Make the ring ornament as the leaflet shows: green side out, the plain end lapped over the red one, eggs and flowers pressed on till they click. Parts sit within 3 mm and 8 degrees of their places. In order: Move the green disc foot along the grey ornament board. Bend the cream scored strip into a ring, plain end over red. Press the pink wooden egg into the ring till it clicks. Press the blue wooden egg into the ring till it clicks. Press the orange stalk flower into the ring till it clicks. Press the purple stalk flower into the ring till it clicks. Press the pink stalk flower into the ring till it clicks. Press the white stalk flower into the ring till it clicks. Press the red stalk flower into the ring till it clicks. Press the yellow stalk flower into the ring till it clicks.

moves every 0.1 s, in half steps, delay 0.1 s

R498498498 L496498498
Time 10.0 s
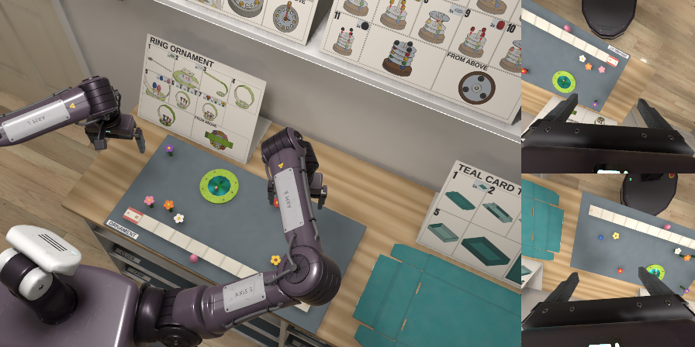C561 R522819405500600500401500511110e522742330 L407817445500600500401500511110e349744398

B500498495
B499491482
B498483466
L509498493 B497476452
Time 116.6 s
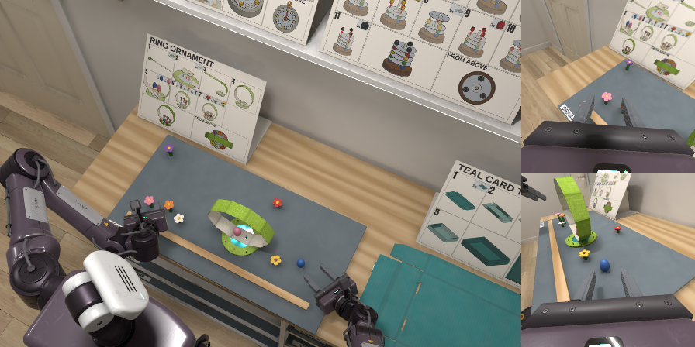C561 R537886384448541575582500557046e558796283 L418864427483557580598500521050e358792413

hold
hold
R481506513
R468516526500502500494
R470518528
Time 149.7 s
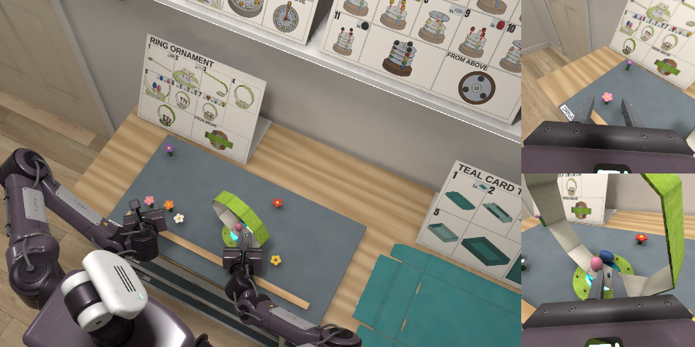C561 R488891414504547588600499497014e544823314 L417865427483557580598500521050e358792413

R499482482500500500516
R500476472e513484491
R499470462
R499452432
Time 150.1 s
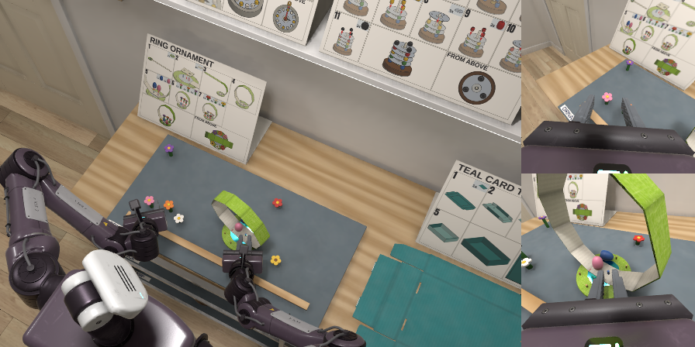C561 R488887409503548588600499497016e546821312 L417865427483557580598500521050e358792413

R505436402
R536432396496506504500
R563440408491512511500
R564450440487514517500e531416408
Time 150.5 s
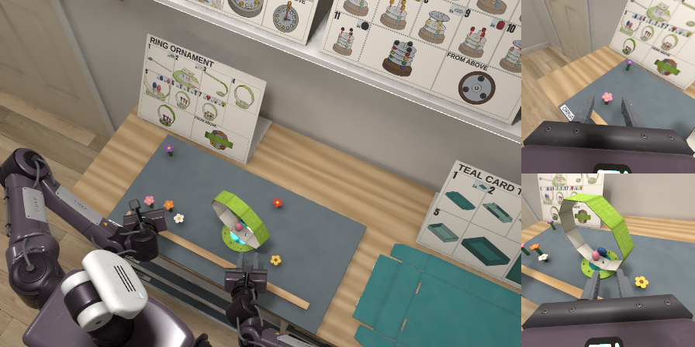C561 R493874390505550586600501494030e553813298 L417864427483557580598500521050e358792413

R556454472485518519500e521418431
R551456486482520521500e510428439
R543460491482520521500
R532466500483520519500
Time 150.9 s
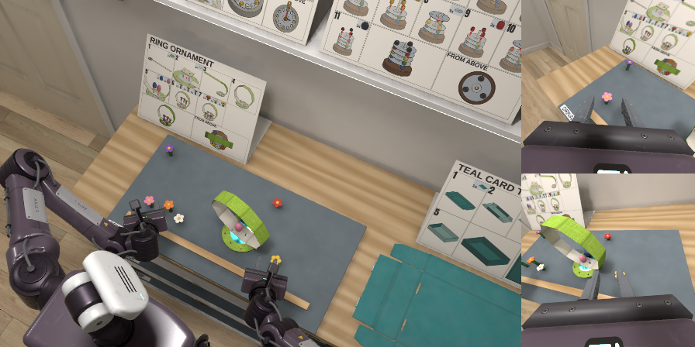C561 R505864384508561579597515479030e557797280 L417865427483557580598500521050e358792413

R526472508481520519500
R525472514480520521500
R525472520478522522500e508474563
R522470532474528530500e504470586
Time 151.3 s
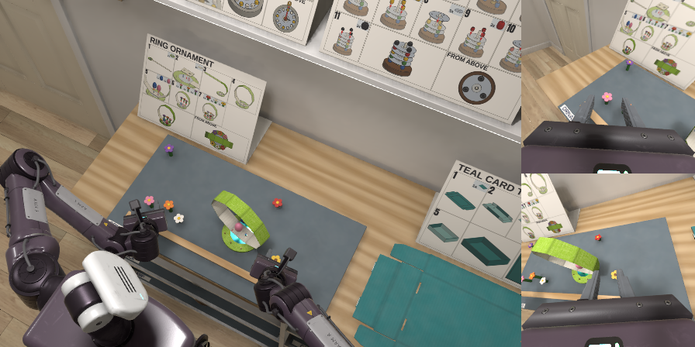C561 R511857386509572569589525463030e558790282 L417865427483557580598500521050e358792413

R519468543467536536500
R510472551463540539500
R502478558461542541500
R494490560461542541500
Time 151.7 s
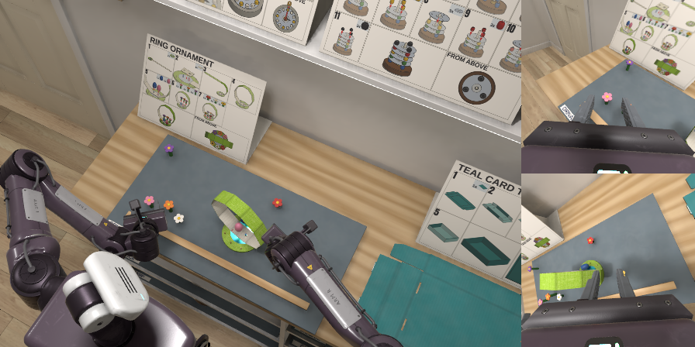C561 R515852396502588548567534434030e559784301 L417864427483557580598500521050e358793412

R488498557463542541500
R482508555463540543500e463484592
R478518553463540543500e458472587
R476526552465540542500e452488585
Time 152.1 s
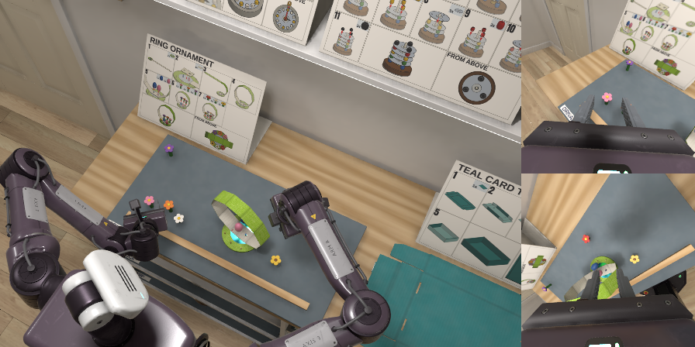C561 R512852409482596522530526408030e552781322 L417864427483557580598500521050e358792413

R474534550465540540500e446508584
R472542548465542542500e438524584
R469554542463542541500e424534585
R467564538463542541500e410538586
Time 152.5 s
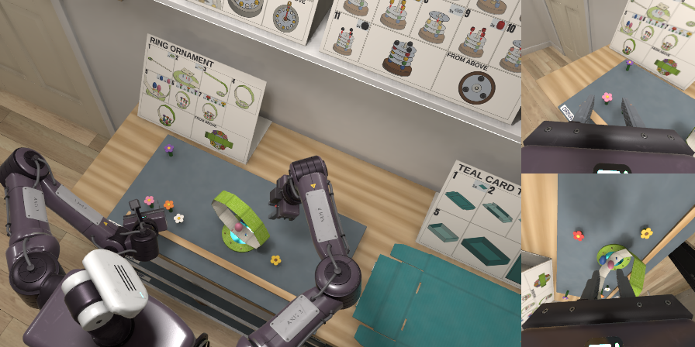C561 R506861420456590505494502400030e540782340 L417865427483557580598500521050e358792413

R467566536467540540500e398552575
R466560526476532530500
R465552516485520519500
R464544503493510510500
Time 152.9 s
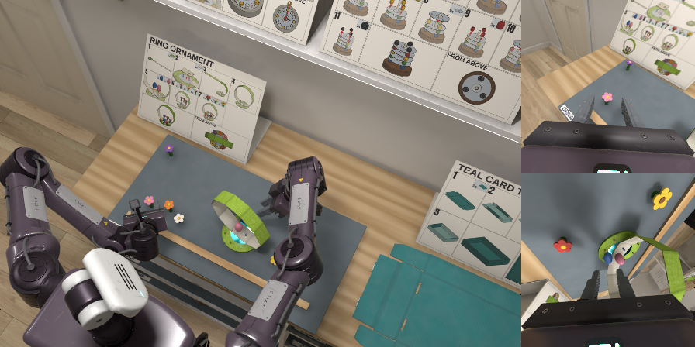C561 R499875427435576499472475407030e521792356 L417865427483557580598500521050e358792413

R466536498
R480522495
hold
hold
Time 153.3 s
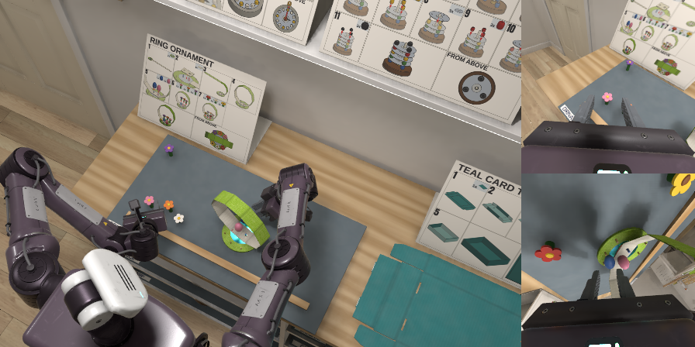C561 R493882428433574500470473409030e514799358 L417865427483557580598500521050e358792413

hold
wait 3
R501496492
hold
hold
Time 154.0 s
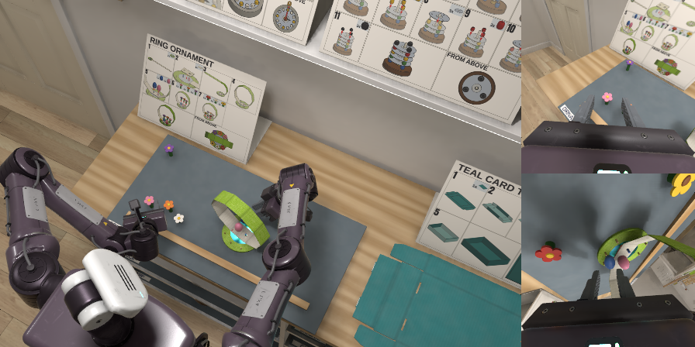C561 R493882428433574500470473408030e515799358 L417865427483557580598500521050e358792413

hold
R493506491502494506500
R485516491501488510500
R481518491501490510500
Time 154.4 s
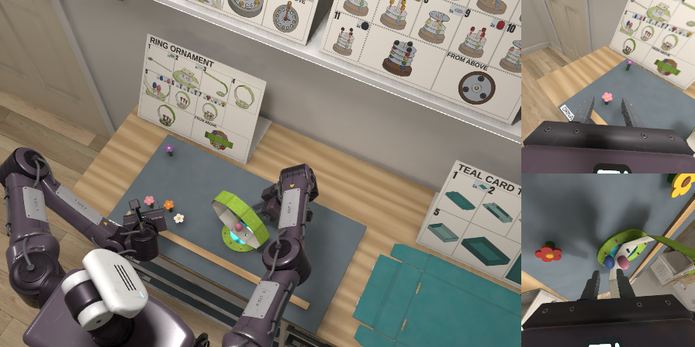C561 R493883428432573499472473408030e514800358 L417865427483557580598500521050e358792413

R481514491501492508500
R485514491
R486512493
R490506495
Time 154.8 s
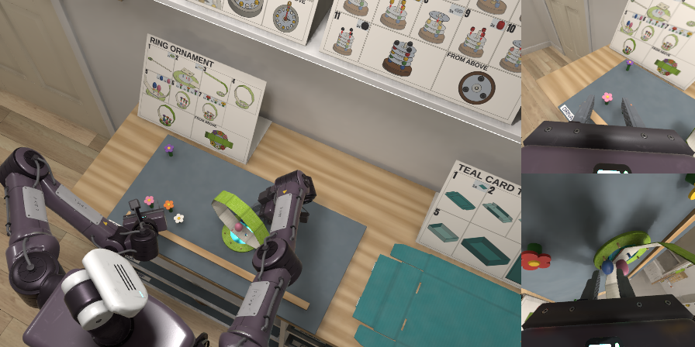C561 R489887427428569495480472406030e509804358 L417865427483557580598500521050e358792413

hold
hold
hold
R500498494
R498500496
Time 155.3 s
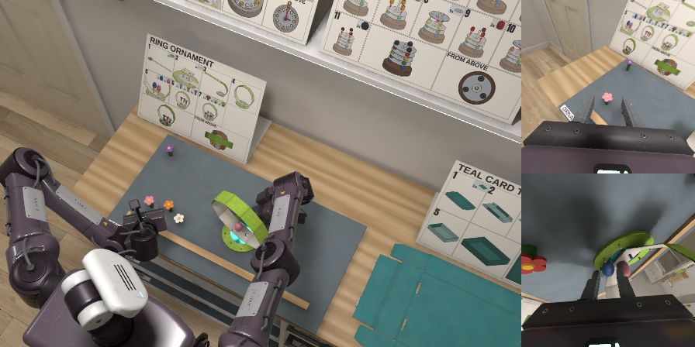C561 R488888427428569495480472406030e509805358 L417865427483557580598500521050e358792413

R496504496
R494504494
R494502494
R494502494
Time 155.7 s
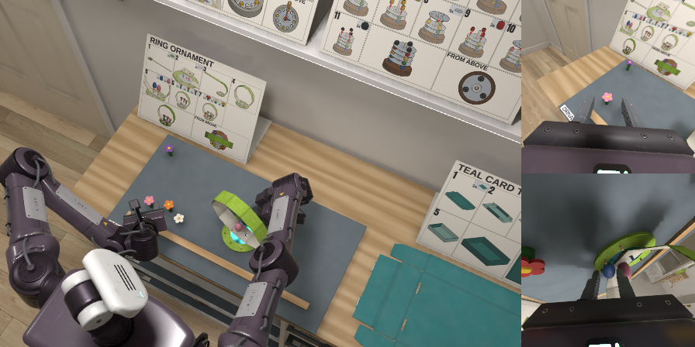C561 R487889427428569495480472406030e508806358 L417865427483557580598500521050e358792413

hold
hold
hold
R498496494502500500491
hold
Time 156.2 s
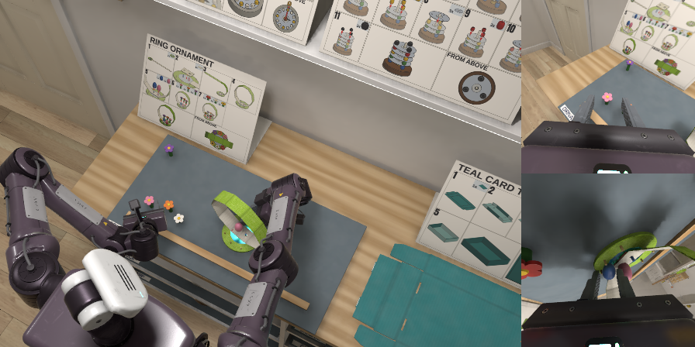C561 R487890427428569495480472406030e507806358 L417865427483557580598500521050e358792413

hold
hold
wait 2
R500498494500500498495
hold
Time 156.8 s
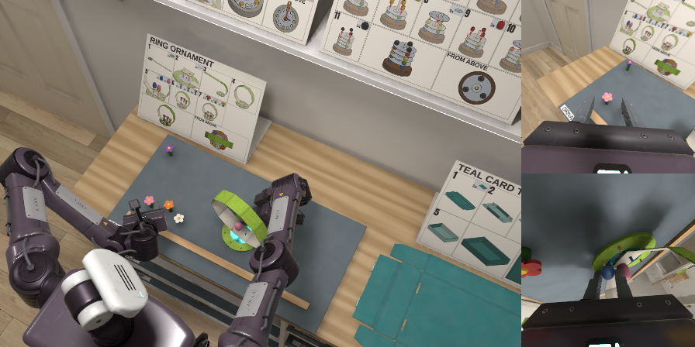C561 R487890427428569495480473406024e508806358 L417865427483557580598500521050e358792413

R498498494500500500500
hold
hold
R502490494
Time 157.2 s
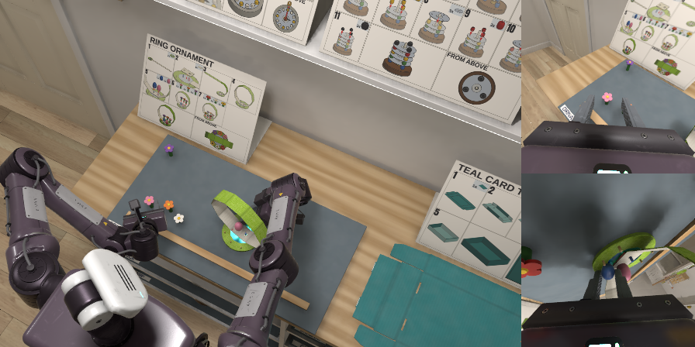C561 R487890427428569495480472406024e508806358 L417865427483557580598500521050e358792413

R508480495
R514468497
R520460495
R538444495502498498500
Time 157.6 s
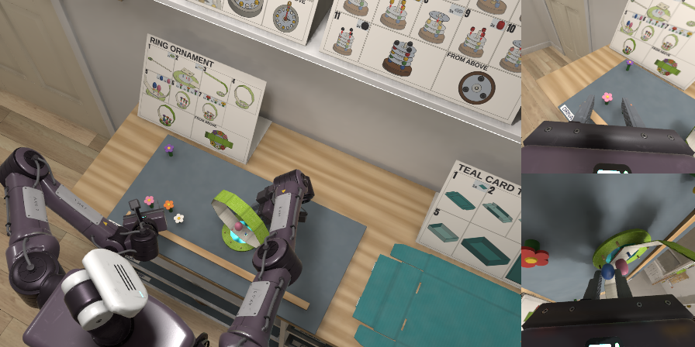C561 R489885428428570495479472406024e510803359 L417865427483557580598500521050e358792413

R555436492504494494500
R555454486514480479500
R548480479525466464500
R546494477529460458500
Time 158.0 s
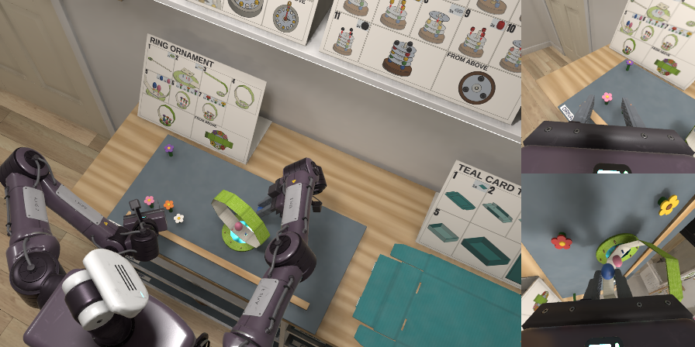C561 R500875427437578494487482402024e517793358 L417865427483557580598500521050e358792413

R548498477529460458500
R548500479529460456500
R547500483529460456500
R547502485529460456500
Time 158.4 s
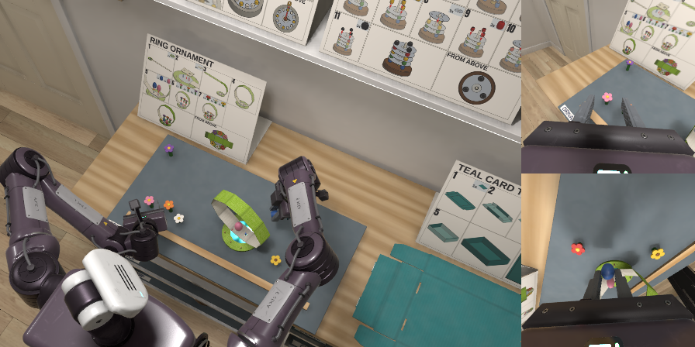C561 R510875423468595499516504401024e527780352 L417865427483557580598500521050e358792413

R545504485529462458500
R545506485531462458500e535480466
R547508487531460458500e535494466
R547508489529460456500e533502466
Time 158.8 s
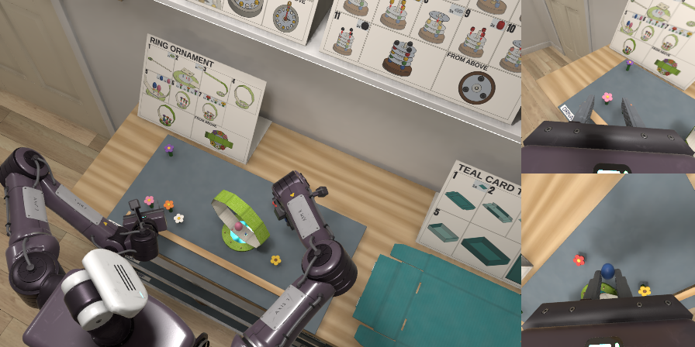C561 R522877420501598519552516416024e537772343 L417865427483557580598500521050e358792413

R545510489529462456500e537518463
R543510489531462458500e546534451
R543512491531460458500e542534451
R543514491531460456500e540540449
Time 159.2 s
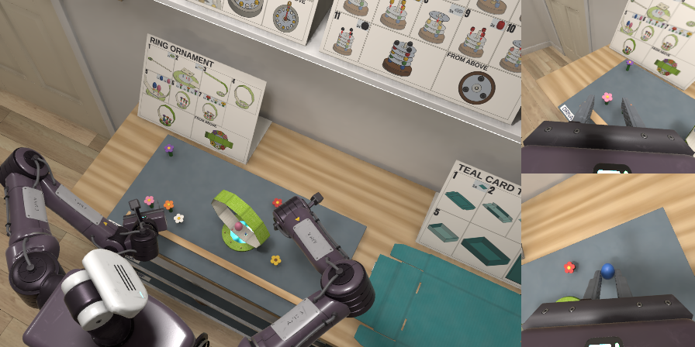C561 R530879418520589540576512436024e544775335 L417865427483557580598500521050e358792413

R537518491529464458500e536550444
R525528492520476473500e523548460
R512536495509490489500e509546481
R506540498504496496500e498538498
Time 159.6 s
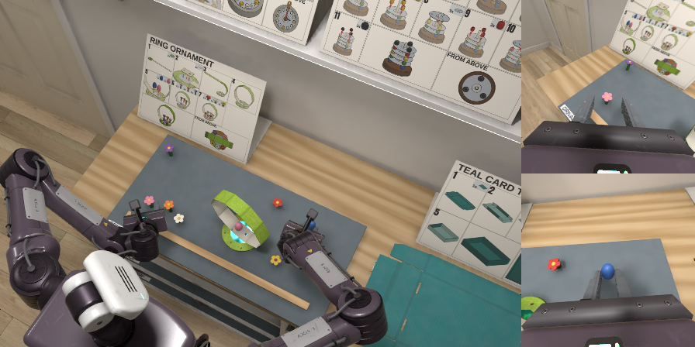C561 R537886417529574560590500456024e552786323 L417864427483557580598500521050e358792413

R500544498e496538502
R498526500
hold
hold
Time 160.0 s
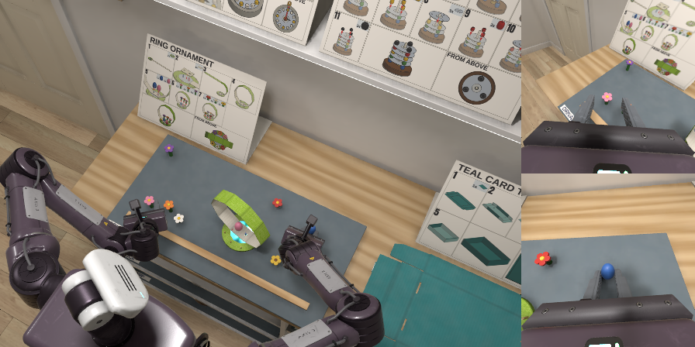C561 R538892417529574561590500457024e551791323 L417865427483557580598500521050e358792413

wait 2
R500498498
hold
R500498500
R500498502
hold
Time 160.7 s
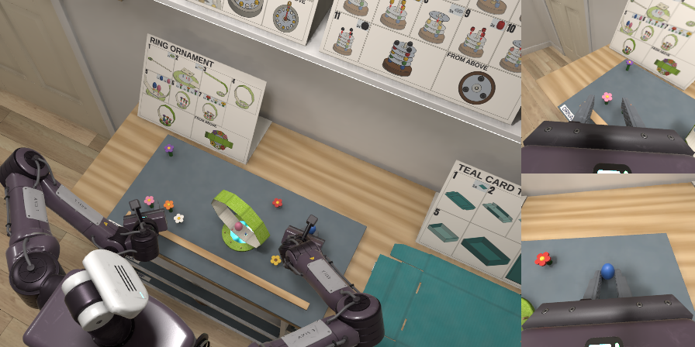C561 R538892417529574561590500457024e551791323 L417865427483557580598500521050e358792413

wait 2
R498500498
R496504498
R496506498
R498506498
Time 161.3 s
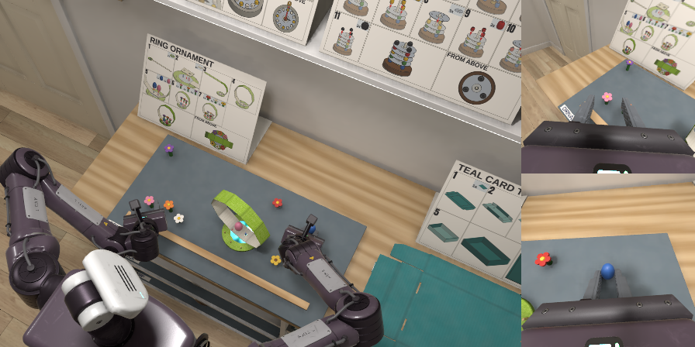C561 R537892417529574561590500457024e551791324 L417865427483557580598500521050e358792413

R500504498
R500504498
R500498498
hold
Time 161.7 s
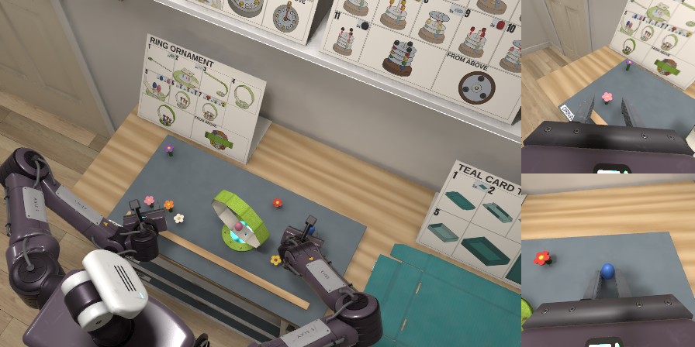C561 R537893417529573562590500457024e551792324 L417864427483557580598500521050e358792413

hold
hold
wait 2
R500498498500502500518
hold
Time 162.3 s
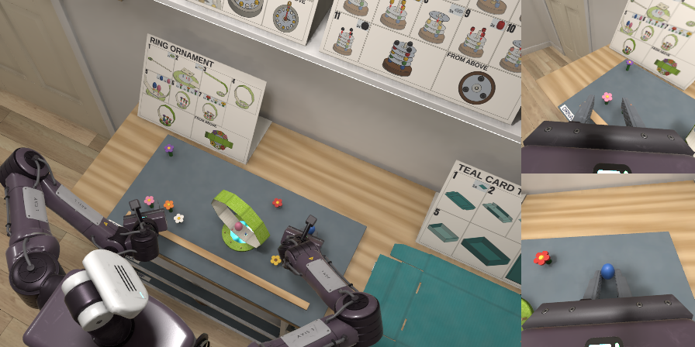C561 R537893417529574561590500457024e551792324 L417865427483557580598500521050e358792413

hold
hold
hold
hold
